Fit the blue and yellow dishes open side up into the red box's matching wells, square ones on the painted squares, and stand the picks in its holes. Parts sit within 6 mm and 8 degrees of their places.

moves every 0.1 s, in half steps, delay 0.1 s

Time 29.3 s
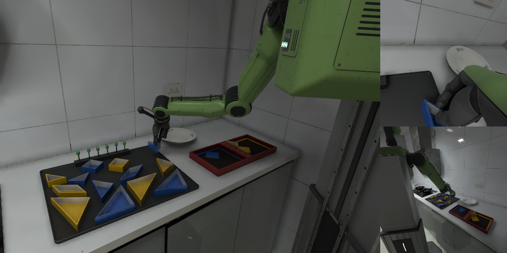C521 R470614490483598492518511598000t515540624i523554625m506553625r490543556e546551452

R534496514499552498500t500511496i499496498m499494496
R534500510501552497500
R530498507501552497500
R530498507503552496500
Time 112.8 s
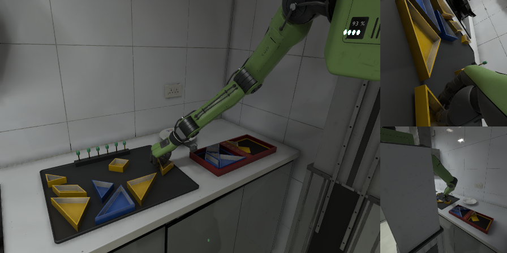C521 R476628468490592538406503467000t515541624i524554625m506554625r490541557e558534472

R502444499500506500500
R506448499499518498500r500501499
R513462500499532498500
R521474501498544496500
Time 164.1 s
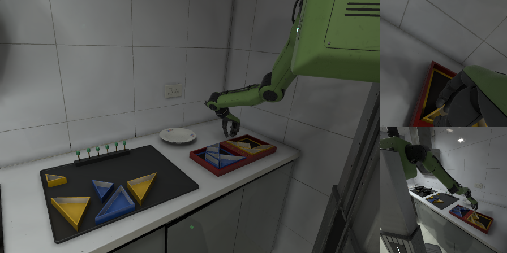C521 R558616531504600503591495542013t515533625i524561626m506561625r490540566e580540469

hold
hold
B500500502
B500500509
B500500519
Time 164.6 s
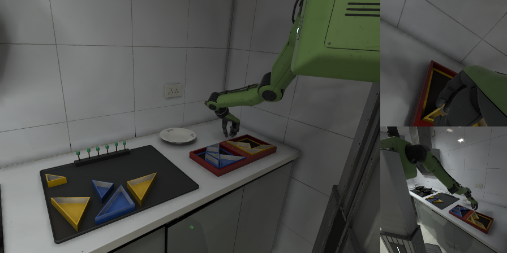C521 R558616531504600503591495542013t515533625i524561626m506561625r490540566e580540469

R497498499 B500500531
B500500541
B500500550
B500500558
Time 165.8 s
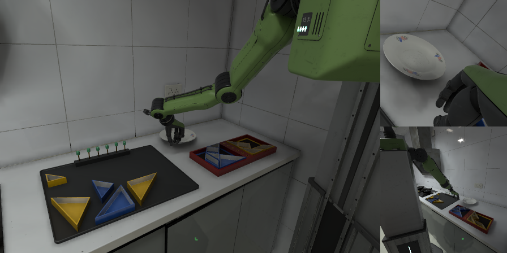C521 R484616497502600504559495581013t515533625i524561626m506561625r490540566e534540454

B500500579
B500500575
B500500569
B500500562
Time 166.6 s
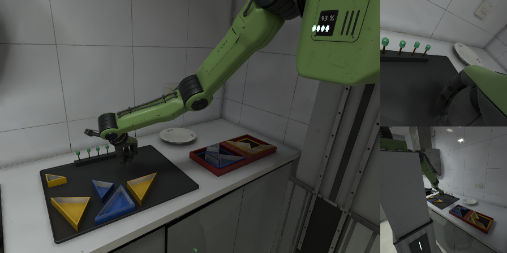C521 R444616448501600505523495597013t515533625i524561626m506561625r490540566e506540427

R501502502500502500500 B500500515
B502500506
B511500500
B523500499
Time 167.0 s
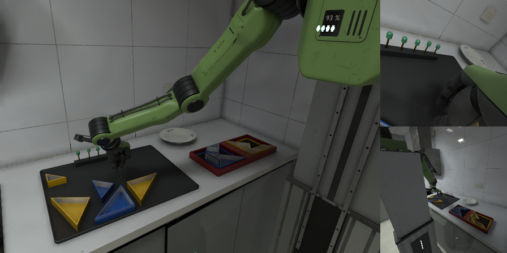C521 R440616440500600505519495598013t515533625i524561626m506561625r490540566e503540422

B530500499
R493502495 B524500500
hold
hold
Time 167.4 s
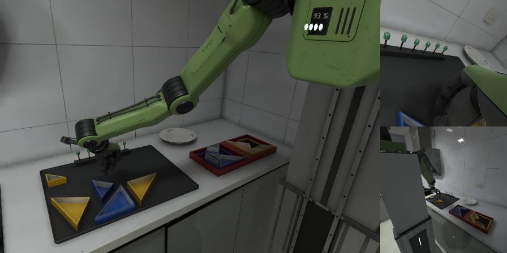C521 R431617434501600505519495598013t515533625i524561626m506561625r490540566e495540417

hold
hold
hold
hold
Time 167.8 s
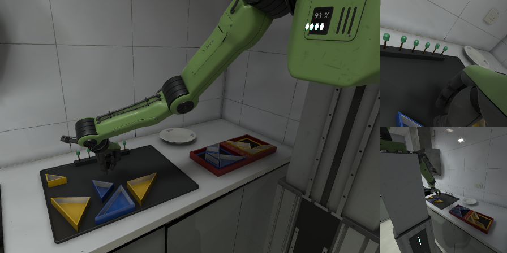C521 R432616435500600505519495598013t515533625i524561626m506561625r490540566e495540417

hold
hold
hold
hold
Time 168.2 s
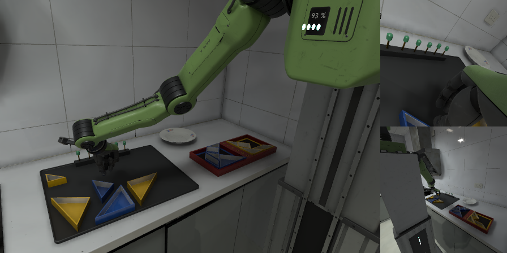C521 R432616435500600505519495598013t515533625i524561626m506561625r490540566e494540417

R497516495497500499500
R497530495496498500500
R499536494494498501500
R499534494492498502500
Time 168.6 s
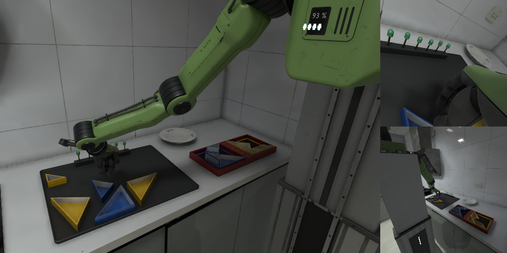C521 R431619434501600503519497598013t515533625i524561626m506561625r490540566e494540415

R498534496492500502500
R500534500494500501500
R500528500494500501500
R500520500
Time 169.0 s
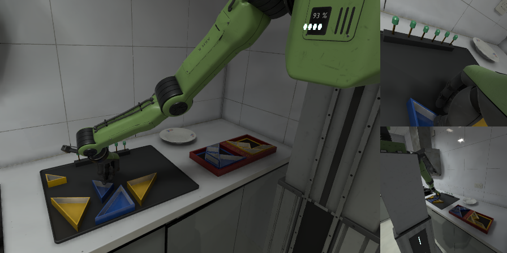C521 R431627433500600498518502598013t515533625i524561626m506561625r490540566e491540411

hold
R502502499
hold
hold
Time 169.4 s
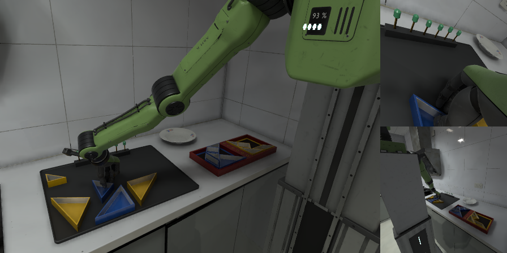C521 R431629433499600496518504598013t515533625i524561626m506561625r490540566e489539409

Rt500505500i500495500m500496500
Rt500506500
Rt500506500i500494500m500495500
Rt500506500i500494500m500495500
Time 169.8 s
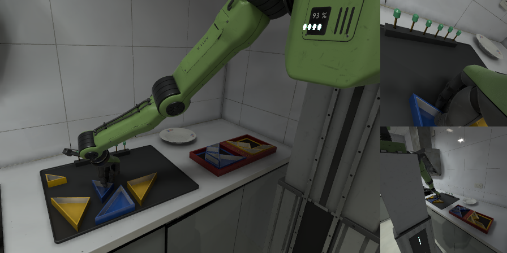C521 R431629433499600496518504598005t515537625i524557626m506557625r490540566e489539409

Rt500500499i500494499m500495500
Ri500498499m500495500
Rt500509498i499497499m500499499
Rt501516496i499496499m500498498r500500497
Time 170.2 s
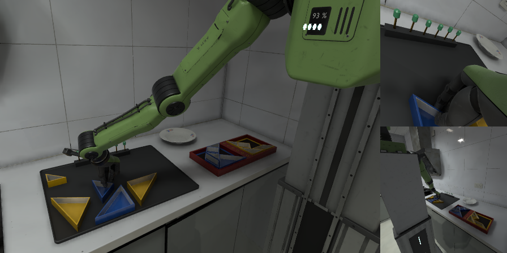C521 R431629433499600496518504598001t515537625i524552625m506553626r490540566e489539409

Rt502520494i498494498m499497497
Rt502517494i498493497m499494497r500500497
Ri498491496m499492496r500500497
hold
R499494498i498491497r500500497
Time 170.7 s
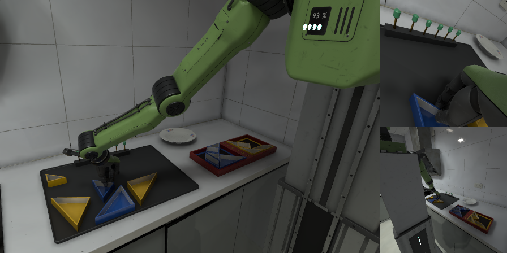C521 R431629433499600496518504598000t515540625i524553626m506554625r490540561e489539409

R499486498502500499500
R499476498504500500500r500501497
R499464498506500499500
R501448497508500498500
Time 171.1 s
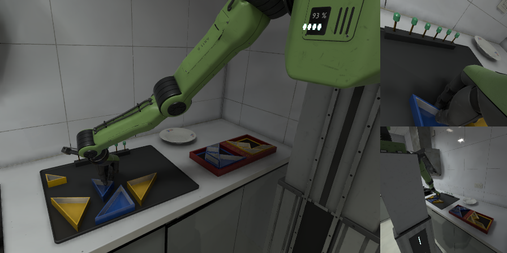C521 R431627433500600498518502598000t515540625i524553626m506554625r490540559e491540411

R498436505511496499500r500501498
R490442538513480503500
R482456576513464504500
R482470597513454504500r500501500
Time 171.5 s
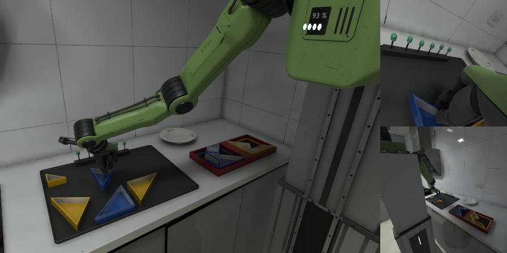C521 R430615436499600505513495599000t515540625i524553626m506554625r490542556e496540419

R484476598515450504500
R490480590515448504500
R496484581514446502500
R502490571512446501500
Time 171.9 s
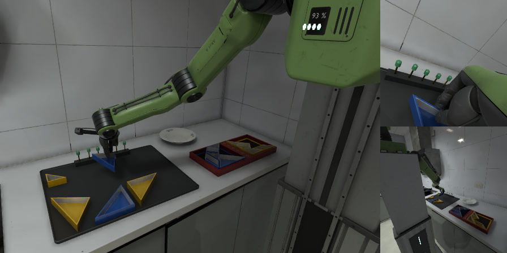C521 R427610456493599515478484596000t515540625i524553626m506554625r490543556e503535435

R507496563509446500500
R514502555507446496500
R521506550504446494500
R533510544500446491500
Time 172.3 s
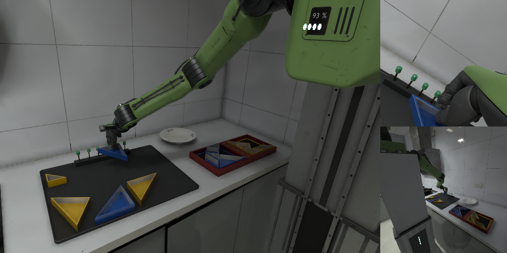C521 R428609470488598518443478579000t515540625i524553626m506554625r490543556e510526449

R542512539499448489500
R555514533495448487500
R564516530492448484500
R579516527490450480500
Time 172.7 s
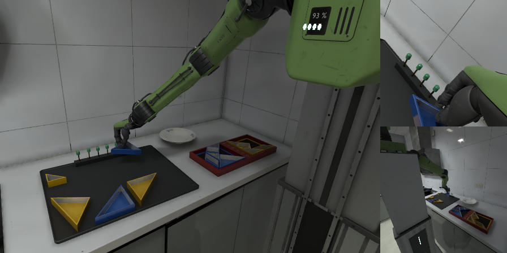C521 R438612479491599511413486548000t515540625i524553626m506554625r490543556e517515460

R588512523489452479500
R600506521487452478500
R608502519484452477500
R615498516485454479500
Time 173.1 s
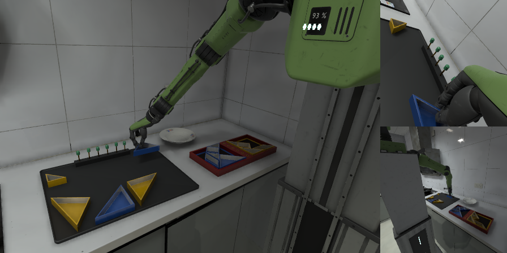C521 R457614484503600502401503515000t515540625i524553626m506554625r490543556e521507466

R618494512486456480500
R621490509485456483500
R620488502487456487500
R608490497487458493500
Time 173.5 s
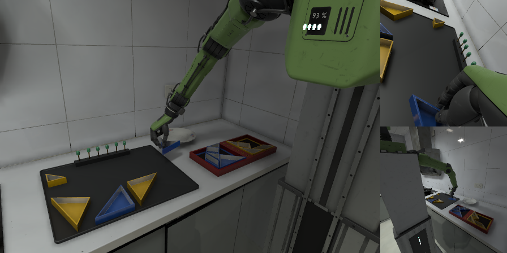C521 R479614487516599496402515485000t515540625i524553626m506554625r490543556e526504468

R597492492489462496500
R575496489493468499500
R554498486496476502500
R529500490496486502500
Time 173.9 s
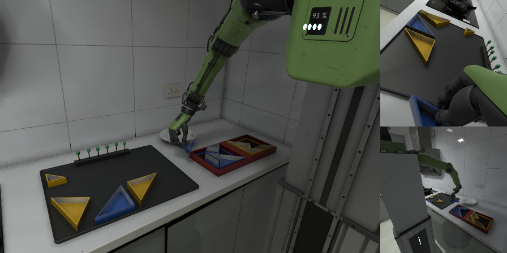C521 R499612486520598494411516458000t515540625i524553626m506554625r490543556e533502469

hold
hold
hold
hold
